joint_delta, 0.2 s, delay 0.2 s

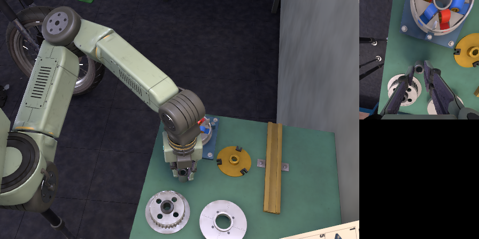R joints -74 110 74 128 65 89 -143, 575 24 910, 0 0 -100, 100 -8 0, 23. Torso joints 596. Base. Camera 509 -369 1694, 9 57 -82, 99 -17 -1

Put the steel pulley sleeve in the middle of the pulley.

R499504492496493505502494 B500500500
